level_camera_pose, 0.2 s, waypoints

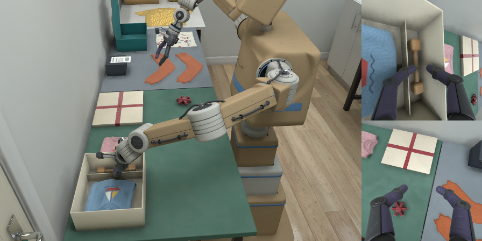R -115 689 1412, -48 86 -16, -28 2 96, 62, tips 0 -39 146, 0 39 146. L -253 830 832, -38 77 51, -5 -56 82, 20, tips 0 18 146, 0 -19 147. Base. Camera 1694, -1 60 80, 100 1 0
R471672603452586484472502596062t500500500i500500500 L437707458462577551495444582020t500500500i500500500 B500500500

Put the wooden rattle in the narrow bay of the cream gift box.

R468675603451585481471504595054t500505500i500495500 L437705457462577551495443582029t500500499i500492501
